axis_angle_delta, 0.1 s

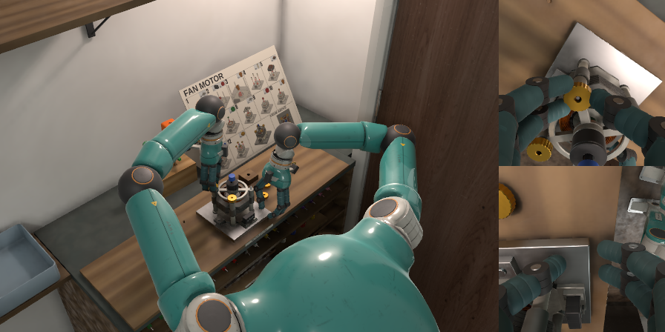R 449 -162 42, -3 28 -96, -98 -20 -2, 26, tips 0 -22 145, 12 21 146, -12 22 147. L 539 -43 131, -4 5 -100, 66 -75 -6, 13, tips 0 14 144, 12 -15 146, -12 -17 146. Base. Camera -371 440 1046, 64 -42 -64, -56 -83 -1

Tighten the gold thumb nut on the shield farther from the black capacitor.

right position: -0.1 -0.1 -1.1; rotation: -0.34 0.94 -0.01 1.7; gripper: 3.3; thumb: 0.0 -0.7 0.3; index: 0.0 0.0 0.0; middle: 0.0 0.0 0.0
left position: 0.2 0.1 0.0; rotation: 0.00 0.00 -1.00 8.3; gripper: 0.1; thumb: 0.0 -3.0 -1.8; index: 0.0 2.6 -1.3; middle: 0.0 2.7 -1.3
base: 0.0 0.0 0.0
